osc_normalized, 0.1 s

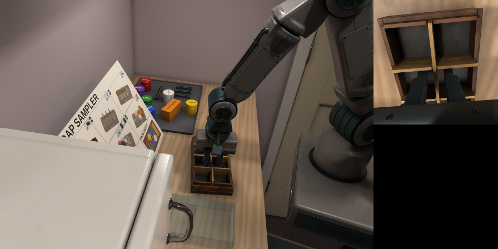R 409 138 893, 2 -7 -100, 95 32 0, 22. Camera 286 813 1521, 24 -78 -58, -94 -34 7

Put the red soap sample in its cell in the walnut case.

[0.002, -0.005, 0.069, 0.000, 0.000, 0.000, 0.60]
